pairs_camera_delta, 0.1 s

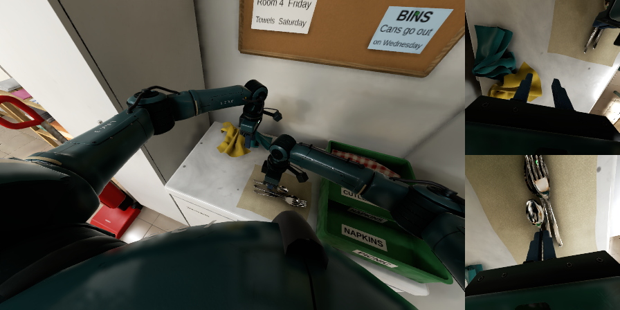R 148 114 619, 2 65 76, -44 69 -58, 5. L 71 -56 655, 1 66 75, -42 68 -60, 40. Base. Camera 581, 0 -66 -75

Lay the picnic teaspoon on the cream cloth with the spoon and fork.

R: position x=+0 y=+1 z=+2 grip=-5 | base forward=+0 left=+0 turn_left=+0.0
